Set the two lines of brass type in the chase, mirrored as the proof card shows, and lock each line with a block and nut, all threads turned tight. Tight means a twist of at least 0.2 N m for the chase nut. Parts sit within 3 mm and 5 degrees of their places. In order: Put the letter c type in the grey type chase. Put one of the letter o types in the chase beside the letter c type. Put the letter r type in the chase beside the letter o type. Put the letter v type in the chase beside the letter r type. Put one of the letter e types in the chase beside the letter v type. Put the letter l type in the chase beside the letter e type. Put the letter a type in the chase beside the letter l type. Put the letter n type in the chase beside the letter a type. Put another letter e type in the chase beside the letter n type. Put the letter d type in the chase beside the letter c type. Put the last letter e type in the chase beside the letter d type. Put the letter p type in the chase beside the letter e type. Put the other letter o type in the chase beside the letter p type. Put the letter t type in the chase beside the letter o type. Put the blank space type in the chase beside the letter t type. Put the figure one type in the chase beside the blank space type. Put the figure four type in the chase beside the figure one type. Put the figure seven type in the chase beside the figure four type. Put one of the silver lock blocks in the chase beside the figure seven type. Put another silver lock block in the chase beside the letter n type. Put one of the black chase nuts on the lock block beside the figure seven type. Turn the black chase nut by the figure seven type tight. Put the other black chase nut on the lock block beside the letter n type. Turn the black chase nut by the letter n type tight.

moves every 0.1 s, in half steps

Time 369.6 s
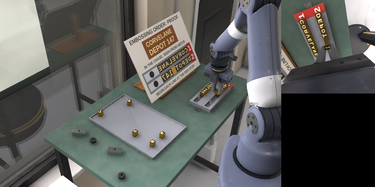C537 R583710526509599511578500438019e588583471

R502512500
R500502500500500500500
R500500500
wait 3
R498500500
hold
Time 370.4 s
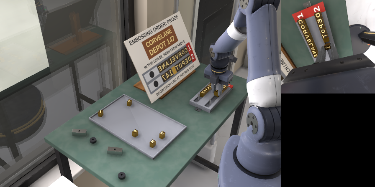C537 R583712526509599511578500438019e588584472

R500500500
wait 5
R500502500
R502506500
R502508500
R502510500
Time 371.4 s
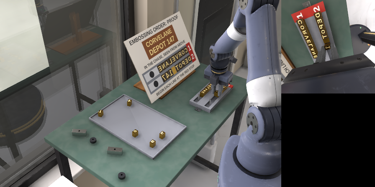C537 R584713526509599511578500438019e587585473

R502510500
R502508502
R502508502
R502506502
R502504500500500500510
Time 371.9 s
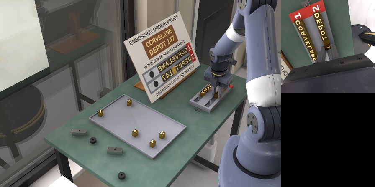C537 R584716527509599511578500438019e587586475

R502502500500500500508
hold
hold
hold
hold
R496480498
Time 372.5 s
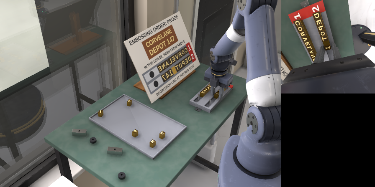C537 R584716527509599511578500438027e587586476

R488458495500504500505
R459434488502516502500
R421420480502530504500
R385422472502542504500
R360434468502552506500
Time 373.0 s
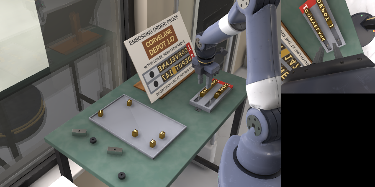C537 R564697522509599510560503420032e583579462

R347460471502556506500
R345486477502556506500
R347500483502556506500
R346502487502556506500
R344502491502556506500
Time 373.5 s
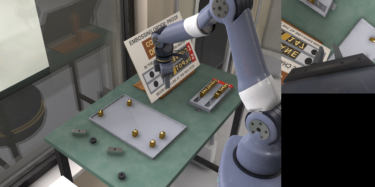C537 R522694517510599508510507401032e565584461

R346506497502556506500
R356522502502554504500
R371544507502548504500
R401566506502536504500
R436574506502524504500
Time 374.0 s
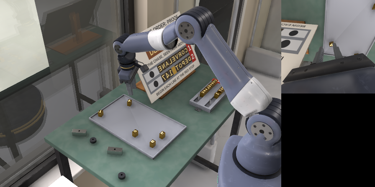C537 R489704517510599506468509406032e542603467

R470558504502512502500
R490536501
R500516500
R502506500500500502500
hold
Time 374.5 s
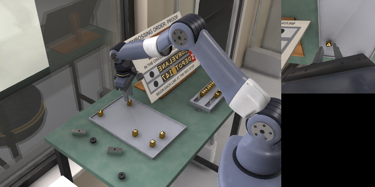C537 R486711518510599506465509407032e538609470

hold
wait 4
R504496498
hold
R502498500
hold
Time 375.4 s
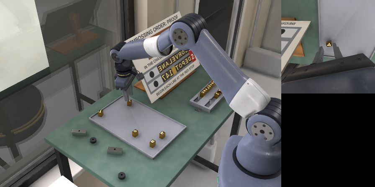C537 R486711518510599506465509407032e538609470

hold
R500506498500502500500
R500514496
R500522496
R502524498
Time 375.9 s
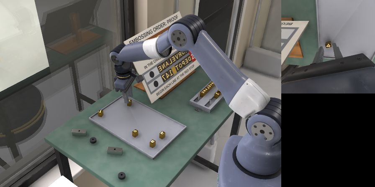C537 R486714517510599506464509407032e537610470

R502518500
R502508500500500500484
hold
hold
hold
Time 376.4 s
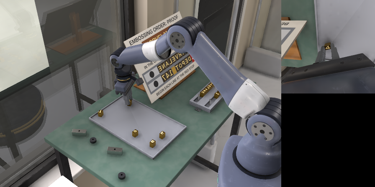C537 R486717517510599505464509407020e536612471

R502496498
R502480498500500500495
R506458498500498500500
R528432496500490500500
R559414491498478500500
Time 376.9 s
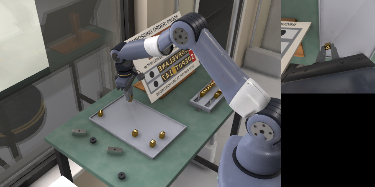C537 R487711517510599506466509406019e540606469

R603408490496462500500
R641416488496448498500
R661444491494440498500
R667472495494438498500
R666492503496438498500
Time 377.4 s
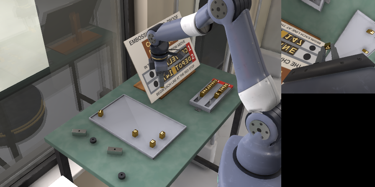C537 R525691515507600506515505401019e566583460

R664498507496438498500
R665504515496436496500
R661512521496438496500
R647538524496444496500
R623562525498452498500
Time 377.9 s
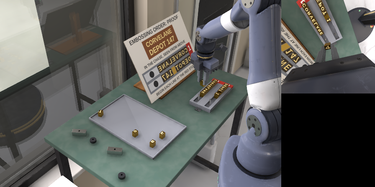C537 R565693519505600505563501422019e585577459

R583578521500468498500
R549580513500482498500
R522560507500490498500
R508536502
R502516498
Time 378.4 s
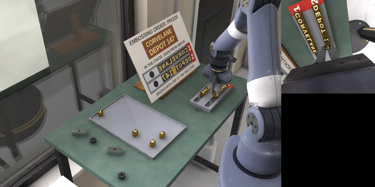C537 R581711523504600505579500438019e588584472

hold
hold
hold
hold
hold
R498500500
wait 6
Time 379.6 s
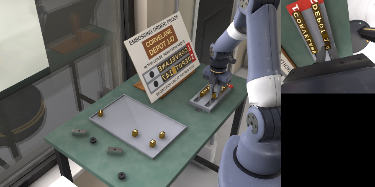C537 R581712523504600505579500438019e588584472

R500500500502500502500
R502504502506500506500
R504506502506500506500
R502508502
R500510500
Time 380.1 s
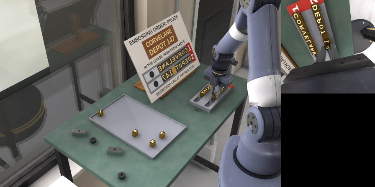C537 R581714523501600508579504438019e589584473

R500510500
R502508502
R502506502
R502504502500500500510
R502502502500500500507
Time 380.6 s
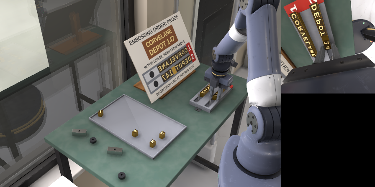C537 R582716524501600508579504438028e589585475

hold
hold
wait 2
R496482498
R488462495500502500506
R453442489500514502500
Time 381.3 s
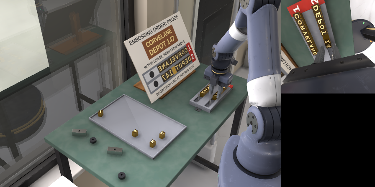C537 R581712524501600508578504438031e588584472

R411434483498526502500
R373450475498538504500
R348474467498546504500
R334490467496550504500
R334498467496550506500
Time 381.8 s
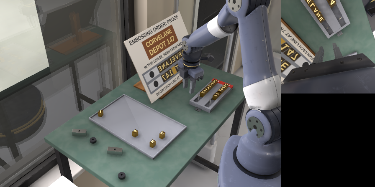C537 R546701517502600506551504414032e574581463

R332500467496550506500
R334500467496550504500
R332500467498552504500
R336502467498550504500
R334502467496550504500
